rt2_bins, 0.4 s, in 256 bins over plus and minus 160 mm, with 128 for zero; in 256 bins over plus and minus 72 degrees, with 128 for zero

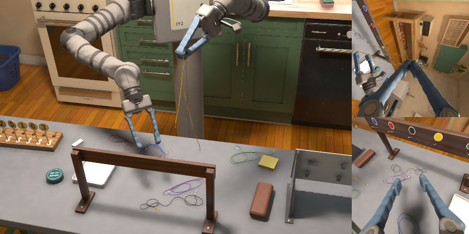R 740 -289 995, 70 14 -70, 20 -98 0, 50. L 768 -160 1338, 54 -74 -41, 24 -33 91, 0. Camera 1907 -356 1965, -79 12 -60, 18 98 -5

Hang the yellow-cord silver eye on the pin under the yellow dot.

0 117 187 121 128 128 128 152 128 128 128 128 128 128 255
